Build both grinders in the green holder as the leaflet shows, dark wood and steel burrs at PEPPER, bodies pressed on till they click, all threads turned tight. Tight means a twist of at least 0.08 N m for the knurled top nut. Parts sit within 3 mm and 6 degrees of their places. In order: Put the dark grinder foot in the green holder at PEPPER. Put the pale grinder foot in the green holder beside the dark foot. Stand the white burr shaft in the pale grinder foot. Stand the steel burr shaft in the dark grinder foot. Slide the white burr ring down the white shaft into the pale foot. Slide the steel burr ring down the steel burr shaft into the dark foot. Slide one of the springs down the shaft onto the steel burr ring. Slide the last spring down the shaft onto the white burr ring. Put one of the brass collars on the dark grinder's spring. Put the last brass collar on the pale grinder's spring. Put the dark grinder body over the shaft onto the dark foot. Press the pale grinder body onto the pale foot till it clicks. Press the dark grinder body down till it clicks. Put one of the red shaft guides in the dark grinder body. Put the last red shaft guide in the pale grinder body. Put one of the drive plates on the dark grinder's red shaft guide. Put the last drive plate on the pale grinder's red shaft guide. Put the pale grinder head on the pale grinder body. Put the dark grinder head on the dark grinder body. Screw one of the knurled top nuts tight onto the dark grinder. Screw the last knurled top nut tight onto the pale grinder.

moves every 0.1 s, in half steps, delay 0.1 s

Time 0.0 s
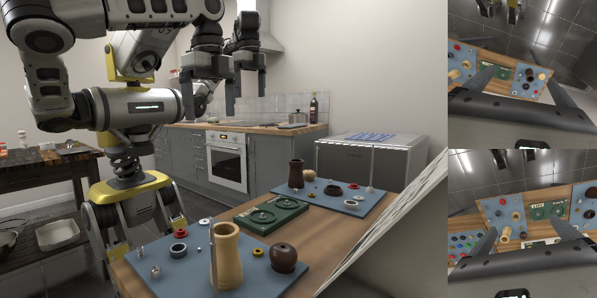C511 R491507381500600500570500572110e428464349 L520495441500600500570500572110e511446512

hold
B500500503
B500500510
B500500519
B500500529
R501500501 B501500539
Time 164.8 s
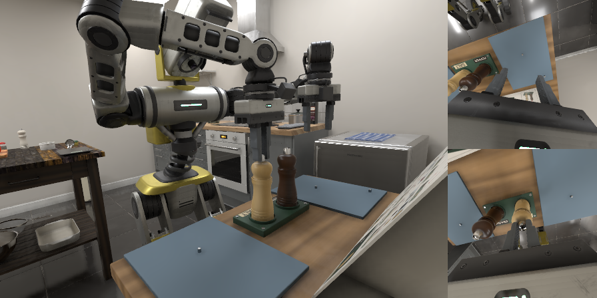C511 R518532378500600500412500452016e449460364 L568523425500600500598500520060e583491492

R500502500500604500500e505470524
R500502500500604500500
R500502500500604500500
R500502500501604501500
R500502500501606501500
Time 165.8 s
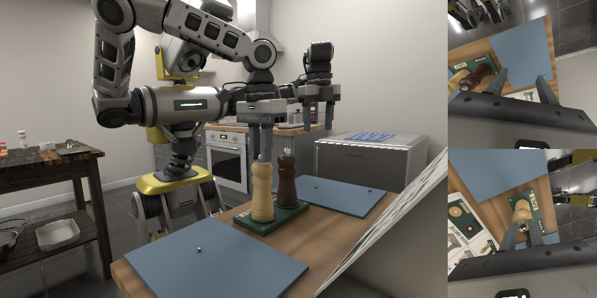C511 R518532378500600500444500583025e451450375 L568523425500600500598500520060e583491492

hold
hold
R500500500500454500500
R500500500500410500500
R500500500500396500500
R500500500500396500500
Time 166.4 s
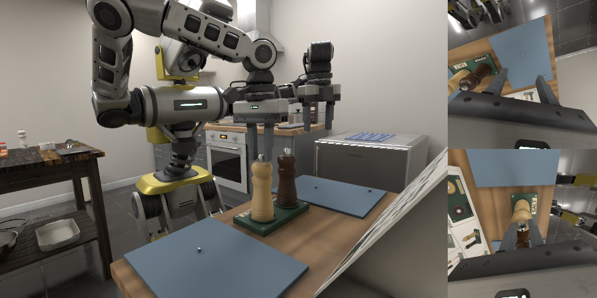C511 R518532378500600500414500551025e450452372 L568523425500600500598500520060e583491492

R501500501500396500500e496522480
R500500500500396500500
R500500500500394500500
R500500500500394500500
R500500500500396500500
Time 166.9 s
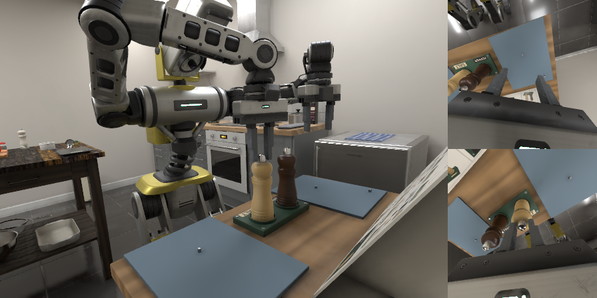C511 R518532378500600500415500447025e449461364 L568523425500600500598500520060e583491492

R500500500500396500500
R500500500500394500500
R500500500500394500500e500518489
R500500500500396500500
R500500500499396499500
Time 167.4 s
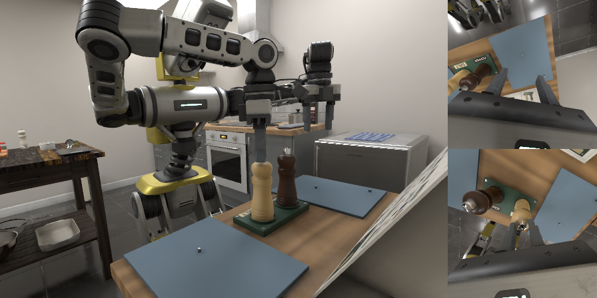C511 R518532378500600500498500400025e449467360 L568523425500600500598500520060e583491492

R500500500500394500500
R500500500500394500500
R500500500500396500500
R501500501500396500500e504514496
R500500500500394500500
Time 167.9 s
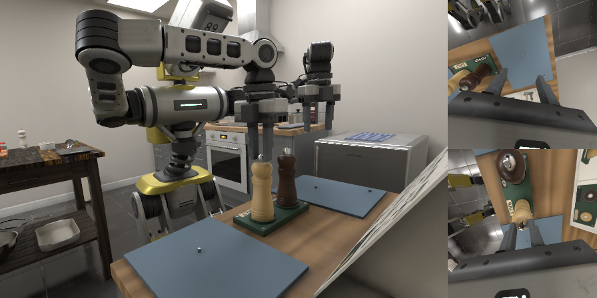C511 R518532378500600500582500443025e449473357 L568523425500600500598500520060e583491492

R500500500500394500500
R500500500499394501500
R500500500500396500500
R500500500500396500500e501512496
R500500500500394500500
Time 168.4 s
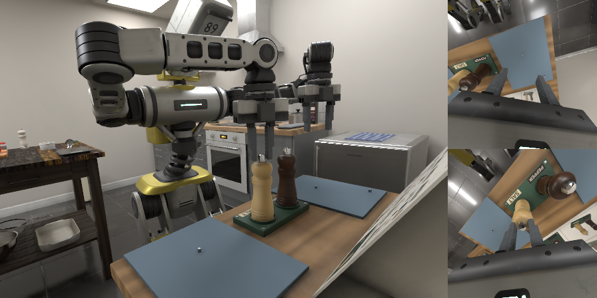C511 R518532378500600500592500538025e449477356 L568523425500600500598500520060e583491492

R500500500500394500500
R500500500499396501500
R500500500500396500500
R499500501500402500500
R500500500500438500500
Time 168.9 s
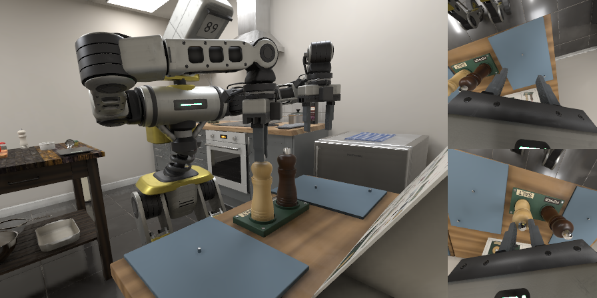C511 R518532378500600501528499596025e450481355 L568523425500600500598500520060e583491492

hold
R500500500500496500500
R500500500500500500484
hold
hold
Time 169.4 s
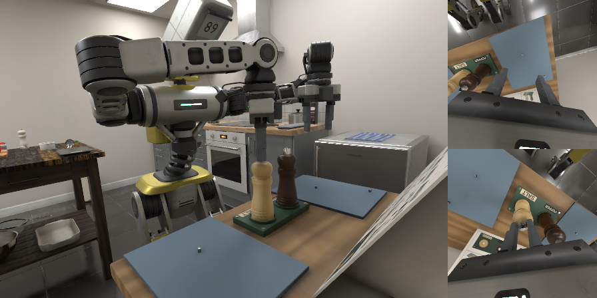C511 R518532378500600500510500599016e450482354 L568523425500600500598500520060e583491492

hold
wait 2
R500500500500544500500e497486503
R500500500500588500500
R500500500500604500500
R500500500500604500500
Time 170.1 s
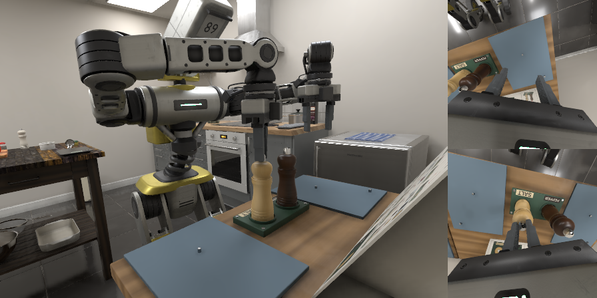C511 R518532378500600500559500581016e449479355 L568523425500600500598500520060e583491492

R500500500500606500500
R500500500500606500500
R500500500500604500500e497480506
R500500500500604500500
R500500500500606500500
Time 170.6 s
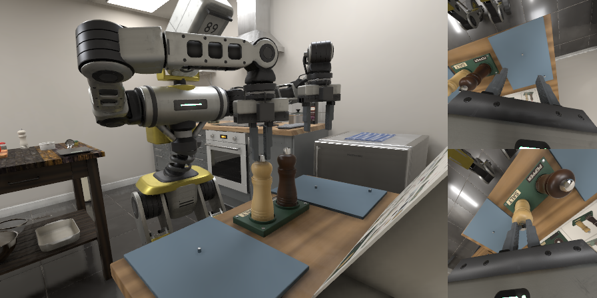C511 R518532378500600500600500495016e449475356 L568523425500600500598500520060e583491492

R500500500500606500500
R500502500500606500500e498478509
R500502500500606500500
R500502500500604500500
R499502499500604500500
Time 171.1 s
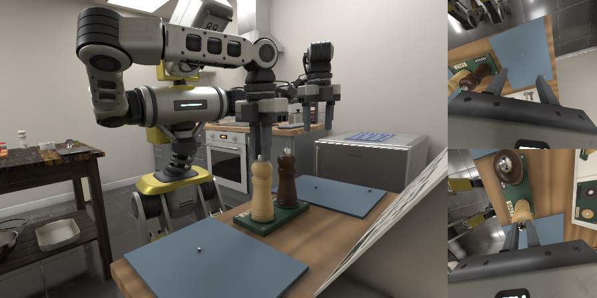C511 R518532378500600500550500414016e449470358 L568523425500600500598500520060e583491492

R499502499500606500500
R500502500500606500500e499474513
R500502500500604500500
R500502500500604500500
R500502500500606500500
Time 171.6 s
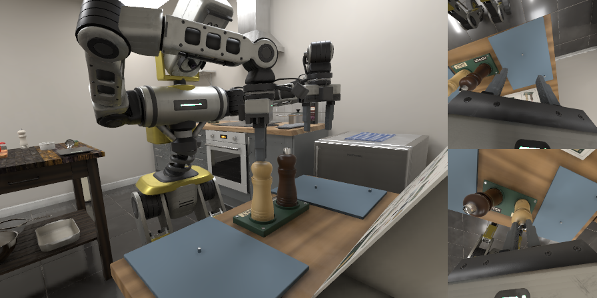C511 R518532378500600500455500411016e449464361 L568523425500600500598500520060e583491492

R500502500500606500500
R500502500500604500500
R500502500500604500500e502472521
R500502500500606500500
R500502500500606500500
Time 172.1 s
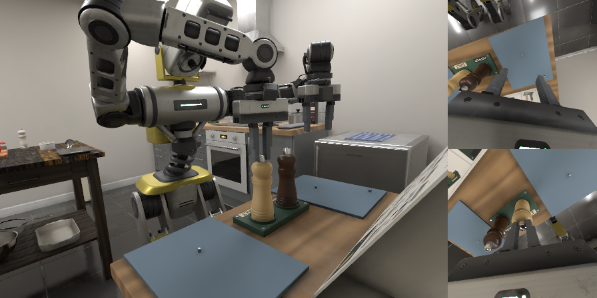C511 R518532378500600500401500489016e449457366 L568523425500600500598500520060e583491492

R500502500500606500500
R500502500500604500500
R500502500500604500500
R500502500500598500510
R500502500500562500509
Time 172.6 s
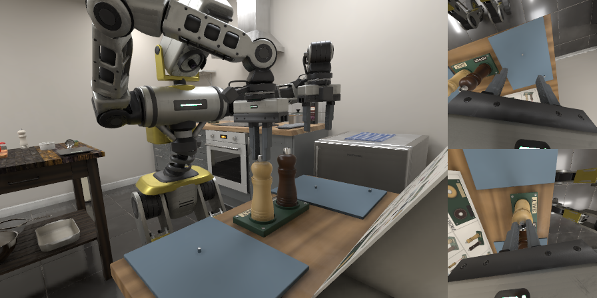C511 R518532378500600500435500576026e451451373 L568523425500600500598500520060e583491492

hold
hold
hold
hold
R500500500500454500500
R500500500500408500500
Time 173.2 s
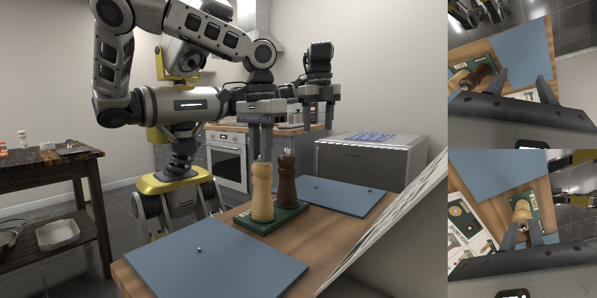C511 R518532378500600500432500573025e450451373 L568523426500600500598500520060e583491492

R500500500500392500500e495522476
R500500500500392500500
R500500500500392500500
R500500497500392500500
R500500500500390500500
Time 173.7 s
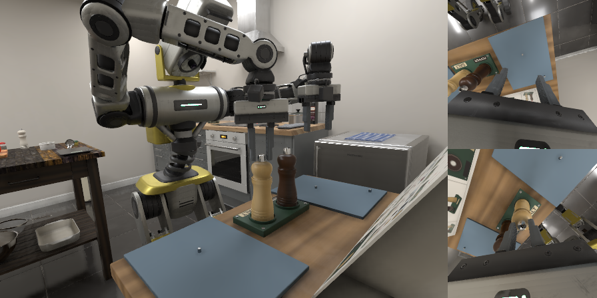C511 R518532378500600500402500480025e449459365 L568523425500600500598500520060e583491492

R500500500500390500500
R500500500499392499500
R500500500499392499500
R500500500499390501500e501518490
R500500500499390501500
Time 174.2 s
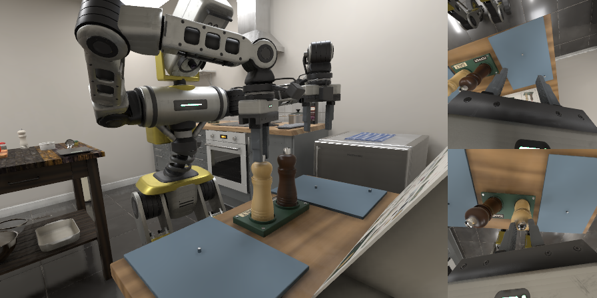C511 R518532378500600500467500406025e448465361 L568523425500600500598500520060e583491492

R501500501500392500500
R500502500500392500500
R500500500500392500500
R500500500500390500500
R500500500500390500500e501516493
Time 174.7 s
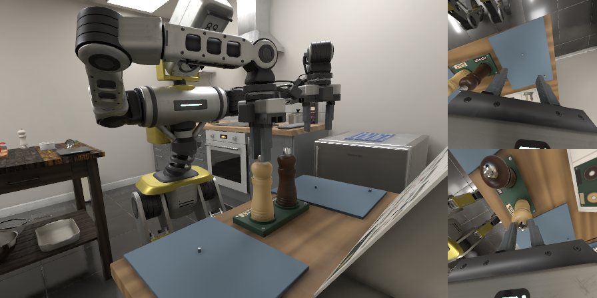C511 R518532378500600500564500423025e449472357 L568523425500600500598500520060e583491492

R500500500499392501500
R500500500500392500500
R500502500500390500500
R500502500500390500500
R500500500499398501500e504510498
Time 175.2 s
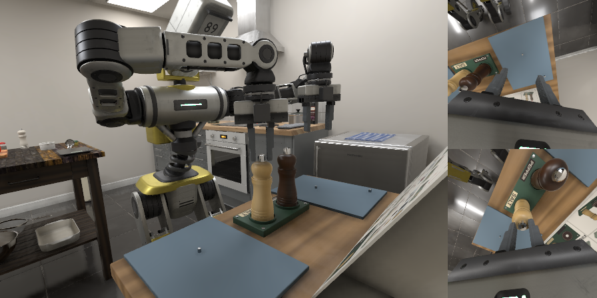C511 R518532378500600500599500516025e449477356 L568523425500600500598500520060e583491492

R500500500499438501500
R500500500500478500500
R500500500
R500500500500500500484
hold
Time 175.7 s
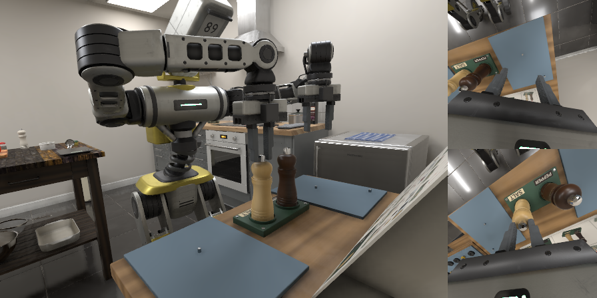C511 R518532378500600500590500543020e449478356 L568523425500600500598500520060e583491492

hold
hold
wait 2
R500500500500542500500
R500500500500586500500
R500500500500600500500
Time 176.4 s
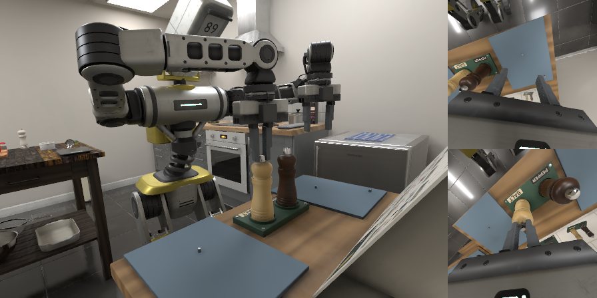C511 R518532378500600500599500512015e449477356 L568523425500600500598500520060e583491492

R500500500500600500500e497480506
R500500500501600499500
R500500500500600500500
R500500500500600500500
R500498500500600500500
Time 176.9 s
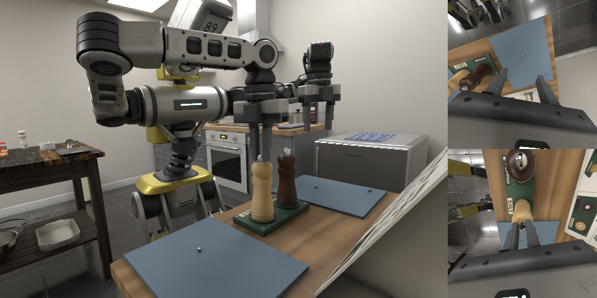C511 R518532378500600500568500427015e449472357 L568523425500600500598500520060e583491492

R500498500500600500500e498476511
R500498500500600500500
R500498500500600500500
R500498500500600500500
R500498500500602500500
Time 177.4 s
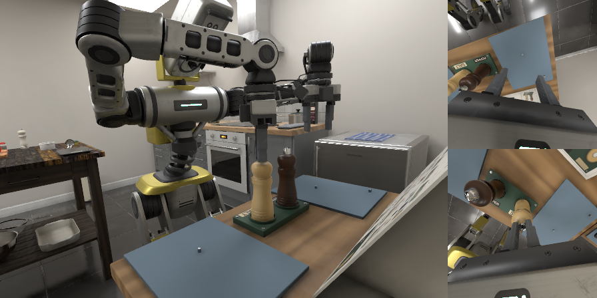C511 R518532378500600500480500402015e449467360 L568523425500600500598500520060e583491492

R500498500500602500500
R500498500500600500500e501472517
R500498500500600500500
R500498500500600500500
R500500500500600500500
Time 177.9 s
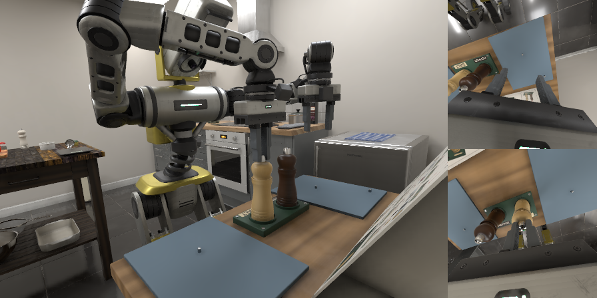C511 R518532378500600501409500459015e449460364 L568523425500600500598500520060e583491492

R500500500500600500500
R499500501500600500500
R500498500500600500500
R500498500500600500500e505470530
R500498500500602500500
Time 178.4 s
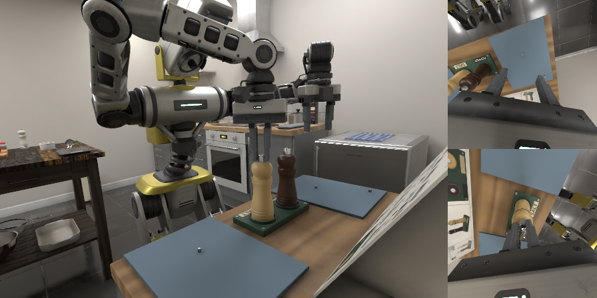C511 R518532378500600500409500542016e449455368 L568523425500600500598500520060e583491492

R500498500500596500500
R500500500500560500500
hold
hold
hold
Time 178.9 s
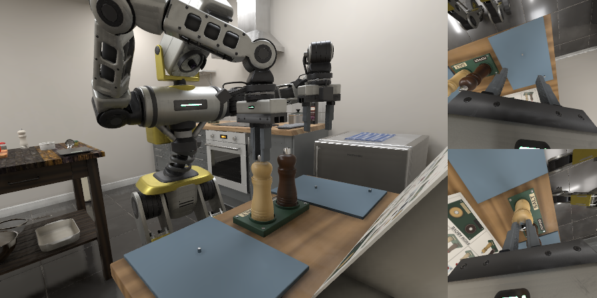C511 R518532378500600500444500583016e451450374 L568523425500600500598500520060e583491492

R500500500500500500510
R500500500500500500509
hold
hold
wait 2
R500500500500462500500
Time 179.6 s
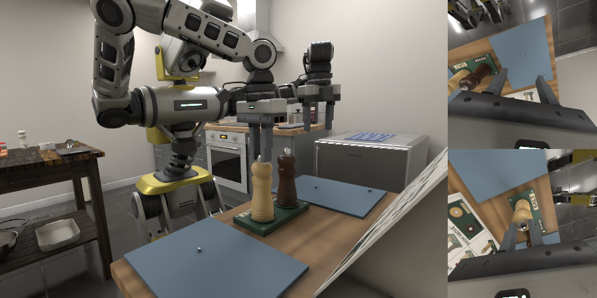C511 R518532378500600500444500583025e451450374 L568523425500600500598500520060e583491492

R500500500500424500500
R500500500500410500500
R500500500500410500500
R500500500499410501500
R499500499499410501500
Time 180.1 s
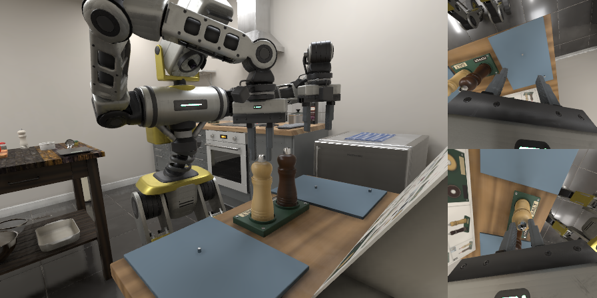C511 R518532378500600500402500518025e449456368 L568523425500600500598500520060e583491492

R500502500500408500500
R500502500500408500500
R500500500500410500500
R500500500500416500500
R500500500500448500500
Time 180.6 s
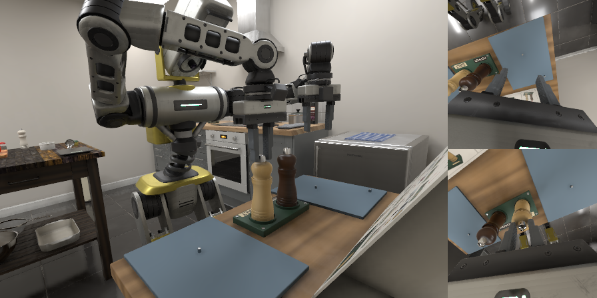C511 R518532378500600500421500439025e449463362 L568523425500600500598500520060e583491492

R500500500500482500500e501498501
hold
R500500500500500500484
R500500500
hold
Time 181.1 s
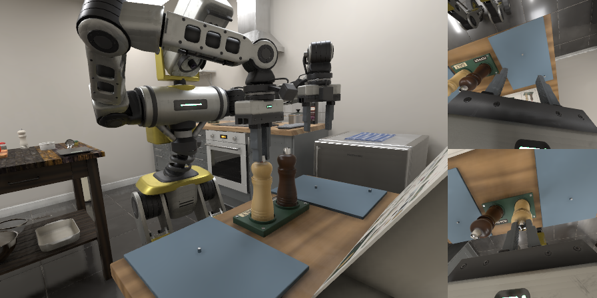C511 R518532378500600500426500432016e449463363 L568523425500600500598500520060e583491492

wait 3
R500500500500540500500
R500500500500582500500
R500500500500596500500
R500500500500596500500
R500500500500598500500
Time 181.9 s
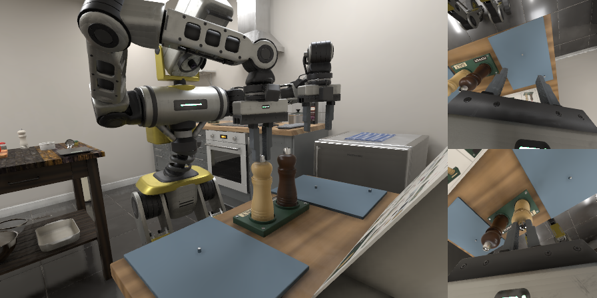C511 R518532378500600500402500482016e449459366 L568523425500600500598500520060e583491492

R500500500500598500500e504472525
R500500500500598500500
R500500500500596500500
R500500500501596499500
R500500500500592500500
